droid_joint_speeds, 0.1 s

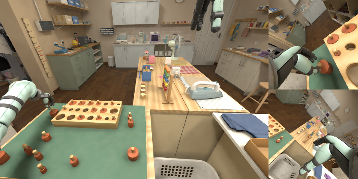R joints 156 58 -94 81 -106 112 -162, 464 -98 508, 0 0 -100, 100 0 0, 81, tips 13 -10 103, 18 89 104, 3 90 105. L joints 63 61 -15 39 74 -76 22, 641 598 96, 0 0 -100, -94 -35 0, 24, tips 13 -21 105, 20 -58 106, 5 -58 105. Torso joints 206. Base. Head 7 20. Camera 180 14 511, 86 12 -50, 13 -99 -2

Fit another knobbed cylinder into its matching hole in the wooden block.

[0.00, -0.01, 0.00, -0.01, 0.00, 0.00, 0.00, 0.00, 0.000, 0.000, 0.000, 0.000, 0.000, 0.000, 0.000, 0.000, 0.000, -0.17, -0.08, 0.01, -0.03, -0.06, 0.24, -0.09, 0.84, 0.000, -0.031, 0.000, 0.000, 0.035, 0.000, 0.000, 0.025, 0.000, 0.000, 0.000, 0.000, 0.00, 0.00, 0.00]
